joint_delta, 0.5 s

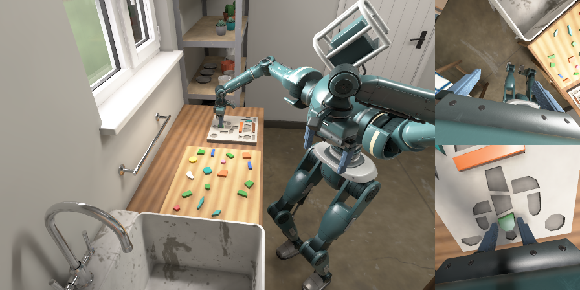R joints 88 102 -115 84 -87 63 -164, 247 -644 53, -1 0 -100, 57 82 -1, 41. L joints 149 47 -119 101 -50 101 -132, 381 239 451, 0 0 -100, 0 -100 0, 110. Torso joints 400. Base. Camera 867 614 887, -35 -74 -58, -90 44 -3

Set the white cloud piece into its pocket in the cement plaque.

R493458551560468541696500
